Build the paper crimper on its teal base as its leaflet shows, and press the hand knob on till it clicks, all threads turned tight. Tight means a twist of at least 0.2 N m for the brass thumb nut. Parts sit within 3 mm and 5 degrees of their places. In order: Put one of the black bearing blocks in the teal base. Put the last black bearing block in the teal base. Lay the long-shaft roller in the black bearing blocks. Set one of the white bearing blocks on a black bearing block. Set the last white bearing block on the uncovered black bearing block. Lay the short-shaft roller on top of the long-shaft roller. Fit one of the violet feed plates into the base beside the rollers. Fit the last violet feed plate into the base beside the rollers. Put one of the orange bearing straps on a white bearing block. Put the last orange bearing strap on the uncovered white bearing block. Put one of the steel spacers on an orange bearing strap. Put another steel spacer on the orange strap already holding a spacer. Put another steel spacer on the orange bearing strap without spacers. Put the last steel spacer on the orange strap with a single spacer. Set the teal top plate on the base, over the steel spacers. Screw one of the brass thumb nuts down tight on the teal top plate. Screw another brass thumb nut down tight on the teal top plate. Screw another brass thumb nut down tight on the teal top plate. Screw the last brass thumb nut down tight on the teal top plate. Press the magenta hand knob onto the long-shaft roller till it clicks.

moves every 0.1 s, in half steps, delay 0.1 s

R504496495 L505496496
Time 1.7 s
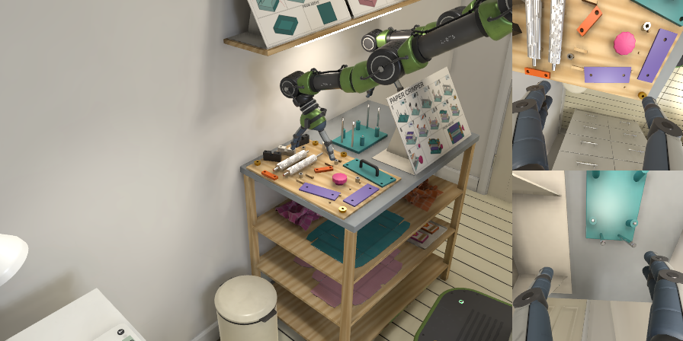C533 R621711713500600500421500562126t500425646i512574647m488574647e664626664 L536712610500600500579500438126t500575645i512426647m488426647e586623571

R504496502504498502500 L498496501502500503500
R504496512510492503500 L486496511507500510500
R506500528520486503500 L474502519513502520500
R507504542529480506500 L469510526519502528500
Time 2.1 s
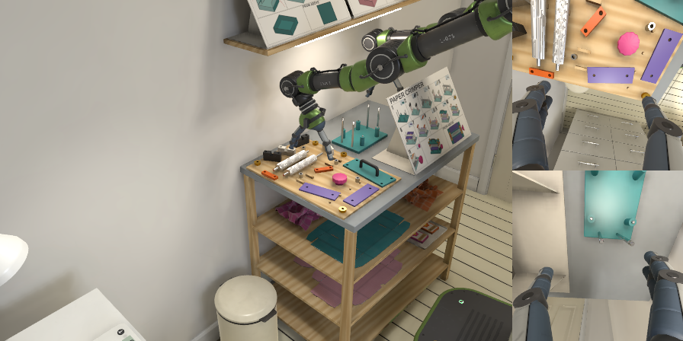C533 R621711715499600503420498560126t500425646i512574647m488574647e664627664 L534712612497600502578504438126t500575645i512426647m488426647e586622571

R513508550535476506500 L478518521522502533500
R518504554538474507500 L494518512523502538500
R526496551541474504500 L519514498524504539500
R535486546541474502500 L542508483523504540500
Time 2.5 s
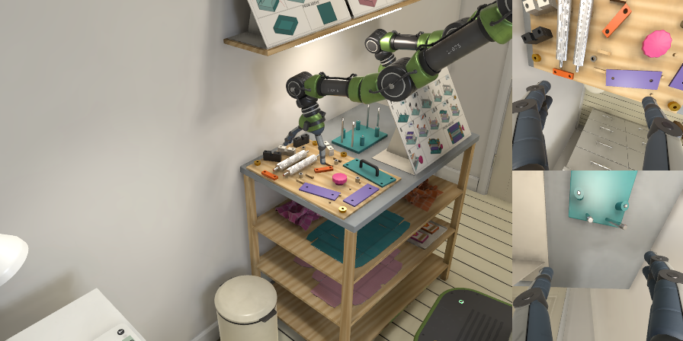C533 R623713724494598521413484547126t500425646i512574647m488574647e668634659 L530715616478597514575526439126t500575645i512426647m488426647e593634566

R549472538542474499500 L567504470523506540500
R563456530541472494500 L588498457524506542500
R577438520540470493500 L605496444526506541500
R589422508539470488500 L616492435526508538500
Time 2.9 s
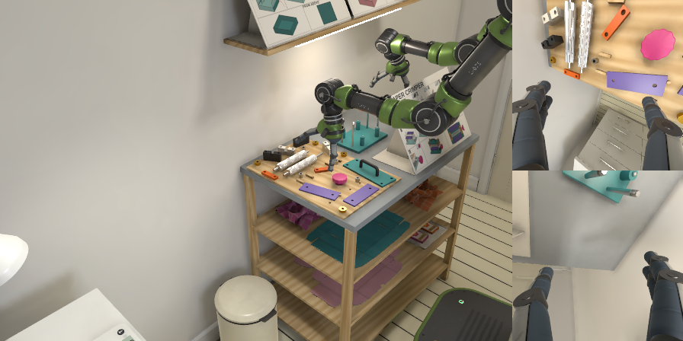C533 R631708731490590542407476528126t500425646i512574647m488574647e677646650 L541715611458586527564550442126t500575645i512426647m488426647e615654551

R599410498536470485500 L622488429524508535500
R604404492532470483500 L621486424523508530500
R608404487530470483500 L621486422521508524500
R611406484527470482500 L617488420520506520500
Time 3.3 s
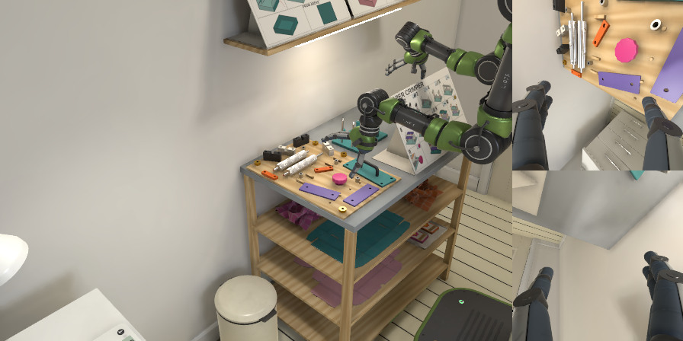C533 R647693732487581557402480506126t500425646i512574647m488574647e691657638 L560713600444572540550569447126t500575645i512426647m488426647e641664528

R613414480521470482500 L612488419518506511500
R611426482517470480500 L602490419517504502500
R600448483513472480500 L586492428515504496500
R578476487508476484500 L564498442510502493500
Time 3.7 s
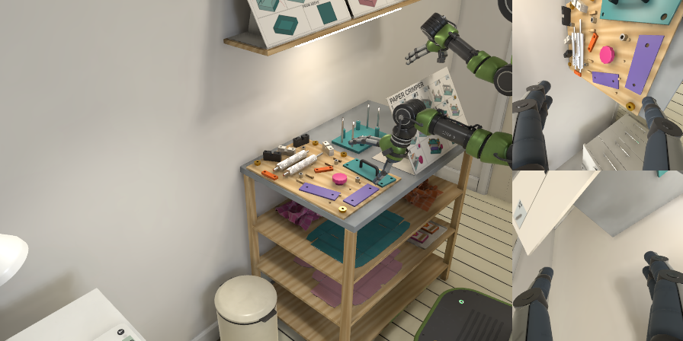C533 R663680730484576563401489489126t500425646i512574647m488574647e703662626 L577711588441564548544576453126t500575645i512426647m488426647e662662507

R551494492504484489500 L540500460507502492500
R526502495502490493500 L520502477
hold
hold
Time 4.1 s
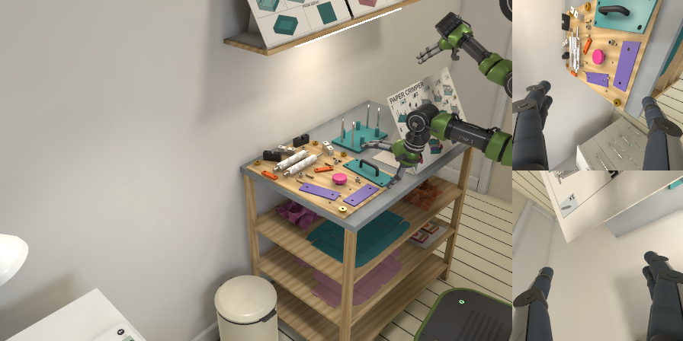C533 R673677728483575564403497477126t500425646i512574647m488574647e709664620 L585711580444564552547577456126t500575645i512426647m488426647e671659500

hold
hold
hold
hold
R502498496 L503498498
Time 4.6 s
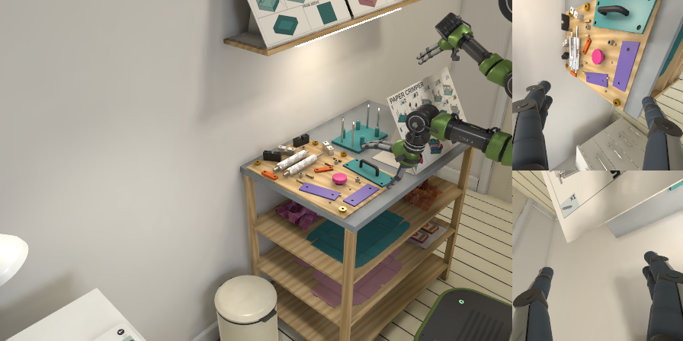C533 R673678728483575564403498476126t500425646i512574647m488574647e709664619 L585711580444564552547577456126t500575645i512426647m488426647e671659500

R502498496
hold
L502498496
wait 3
L502500499
B502502505
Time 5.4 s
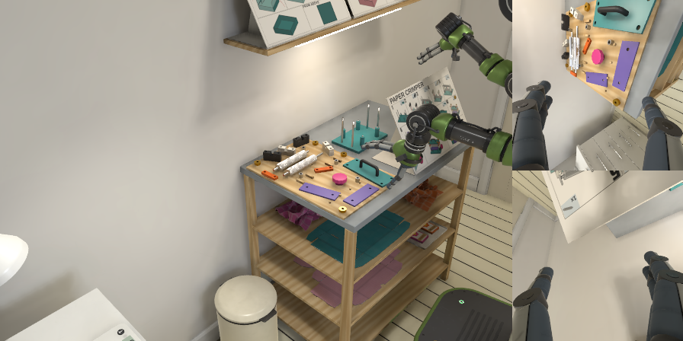C533 R674678728483575564403498476126t500425646i512574647m488574647e709664619 L586711580444564552547577456126t500575645i512426647m488426647e671659499

B506505515
B510510527
B514514538
B518518548
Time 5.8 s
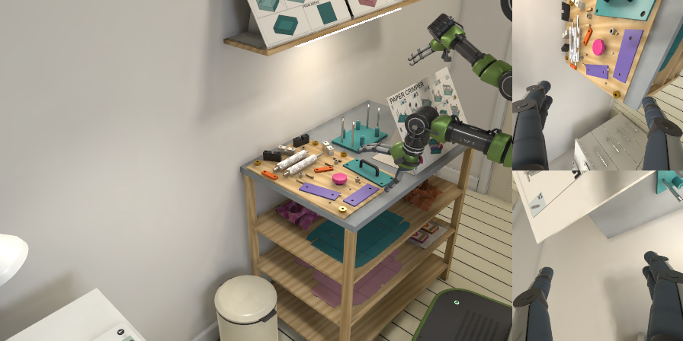C533 R660678726479575563404497471126t500425646i512574647m488574647e703664619 L581711573441564549549577458126t500575645i512426647m488426647e671659498

B521522557
B523525564
B525527570
R503496497 B527528575
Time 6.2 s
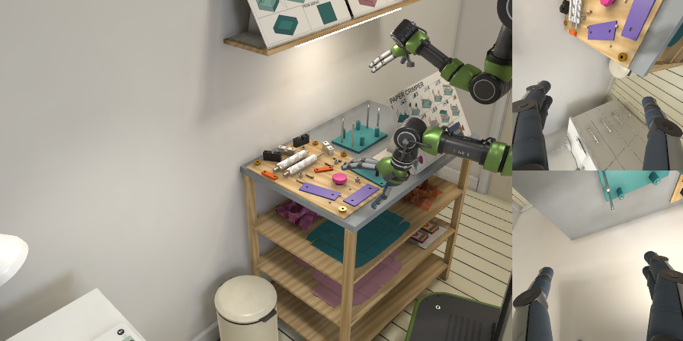C533 R615678714468575558411498454126t500425646i512574647m488574647e680664617 L565711550433564538556576468126t500575645i512426647m488426647e668659492

B528529577
B527530577
B527529576
B526528573
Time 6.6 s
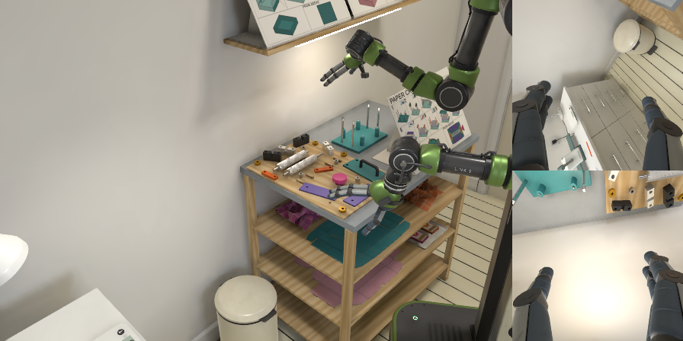C533 R563678687456575549424498435126t500425646i512574647m488574647e648664608 L552711516427564521562576482126t500575645i512426647m488426647e665659484

B524526569
B522523562
B520520554
L504498502500500500500 B516517544
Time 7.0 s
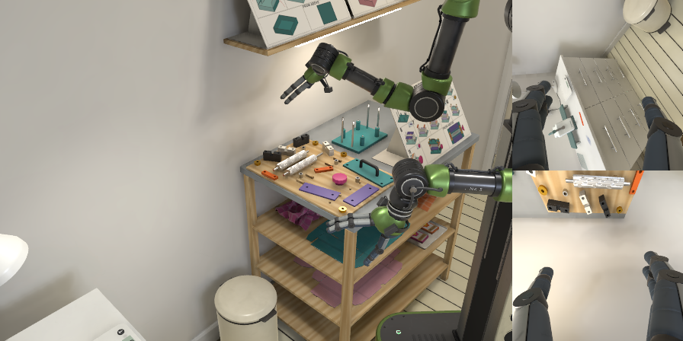C533 R524677654447575539439498421126t500425646i512574647m488574647e623664593 L548711484424564506564577495126t500575645i512426647m488426647e665659476

B512512534
B508508523
B504504511
hold
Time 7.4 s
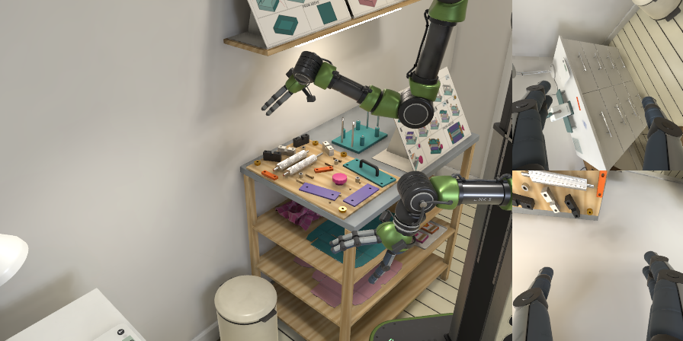C533 R509677637443575534446498416126t500425646i512574647m488574647e611664584 L548711469424565499565576501126t500575645i512426647m488426647e666659472

hold
hold
hold
hold
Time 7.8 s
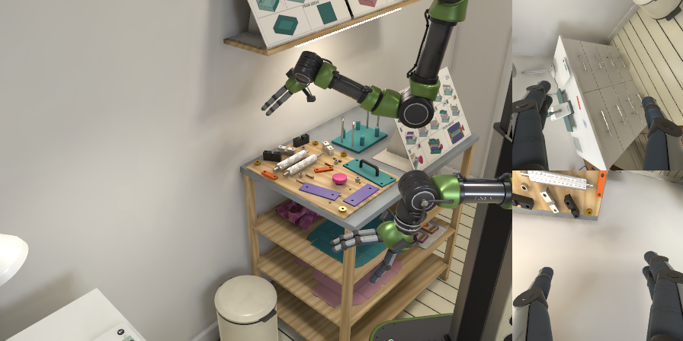C533 R509677638443575534446498416126t500425646i512574647m488574647e610664584 L549711470424564499564576501126t500575645i512426647m488426647e666659471

hold
hold
hold
hold
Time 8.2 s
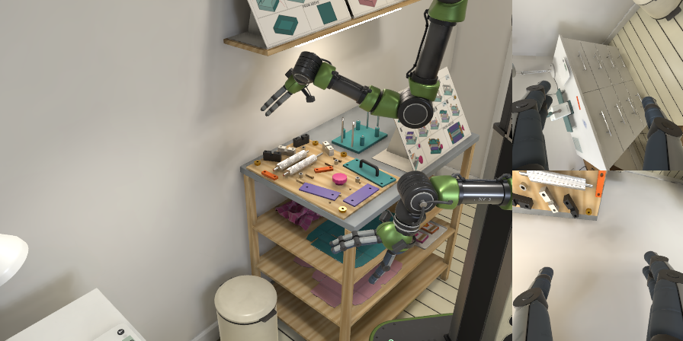C533 R509677637443575534447498416126t500425646i512574647m488574647e610664584 L548711470424565499565576501126t500575645i512426647m488426647e666659471

E496500
E479499
E449499
E416498
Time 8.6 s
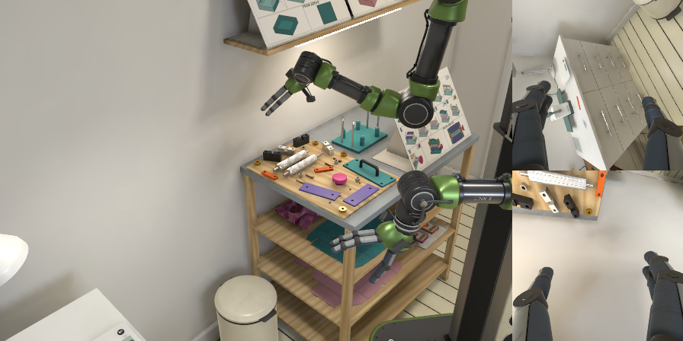C533 R509678637443575534447498416126t500425646i512574647m488574647e610664584 L548711470424565499565576501126t500575645i512426647m488426647e666659471

E387497
E369496
E364496
E374496
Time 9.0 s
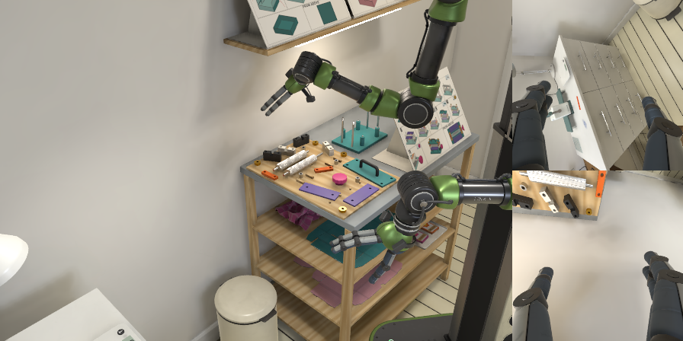C533 R509677637443575534447498416126t500425646i512574647m488574647e610664584 L548711470424565499565576501126t500575645i512426647m488426647e666659471

E397497
R502498499 E431498
hold
hold
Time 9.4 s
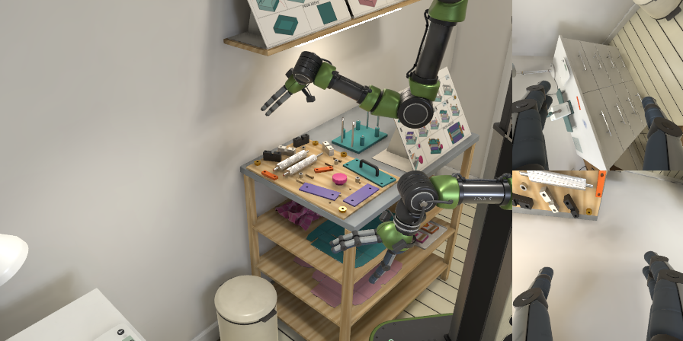C533 R509677637443575534447498416126t500425646i512574647m488574647e610664584 L548711470424565499565576501126t500575645i512426647m488426647e666659471

hold
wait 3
R503500500
R499508504497498495500
R495522509493496486500
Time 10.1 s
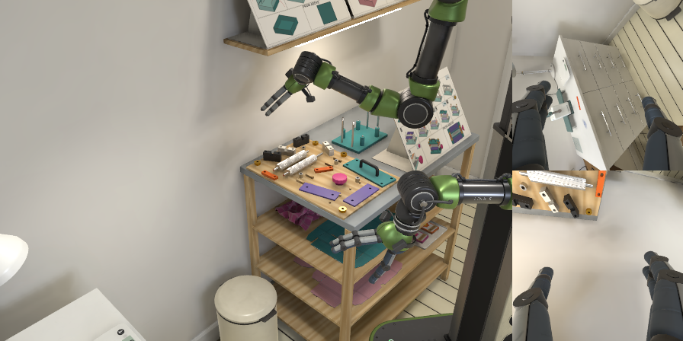C533 R509677637443575534447498416126t500425646i512574647m488574647e610664584 L548711470424565499565576501126t500575645i512426647m488426647e666659471

R488550516491492477500
R485580524489488470500
R487600536490486462500
R491608545488486458500
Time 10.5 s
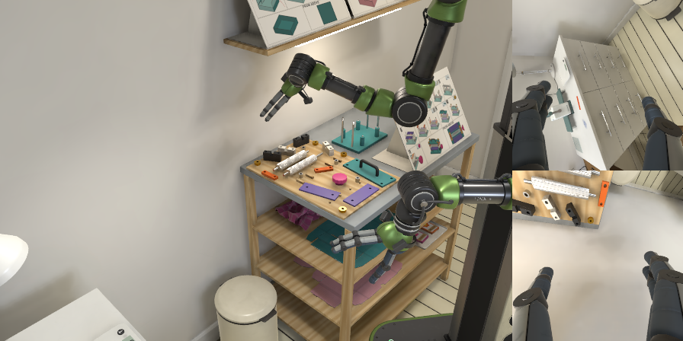C533 R507685639451582528450500414126t500425646i512574647m488574647e605663585 L548711470424564499564576501126t500575645i512426647m488426647e666659471

R496598554487488457500
R495584561485488459500
R492566567483488459500
R490550570481488460500
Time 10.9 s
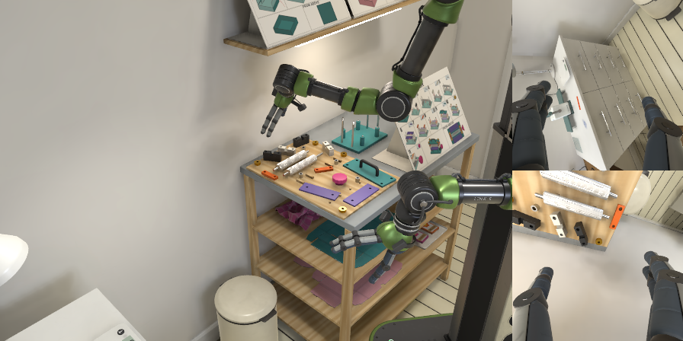C533 R506703648471594519457505410126t500425646i512574647m488574647e595660591 L548711470424565499565576501126t500575645i512426647m488426647e666659471

R487534568479490463500
R488524563479492466500
R490518552482494474500
R493512536487494481500
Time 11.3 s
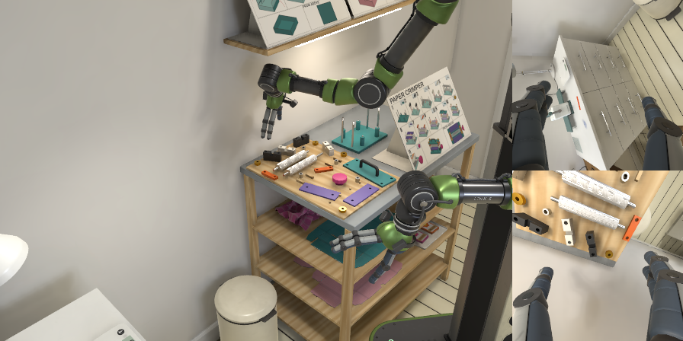C533 R504711659491599506464503407126t500425646i512574647m488574647e580652601 L548711470424565499565576501126t500575645i512426647m488426647e666659471

R496506520
R501500508
hold
hold
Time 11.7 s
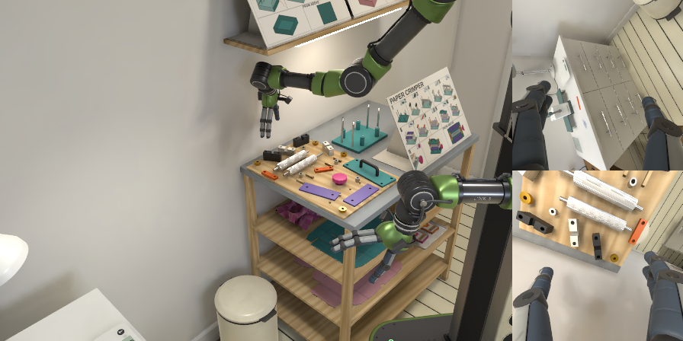C533 R503713664500600500466500406126t500425646i512574647m488574647e573647607 L548711470424565499565576501126t500575645i512426647m488426647e666659471

hold
R501498498
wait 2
R500496497
hold
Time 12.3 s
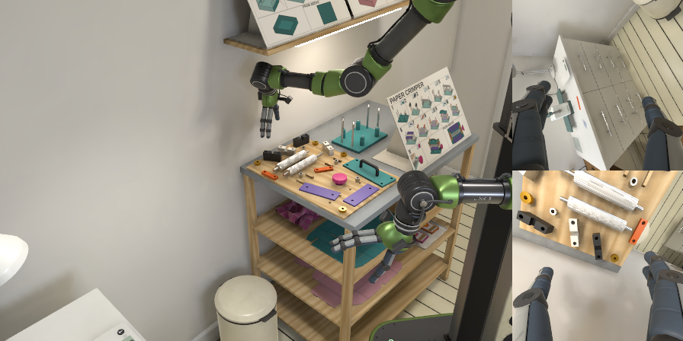C533 R503713664500600500466500406126t500425646i512574647m488574647e573647607 L548711470424565499565576501126t500575645i512426647m488426647e666659471

hold
hold
R503508497502500504500t500504500i500496500m500496500
R504522498503500508500t500512500i500488500m500488500
R505552497505498515500
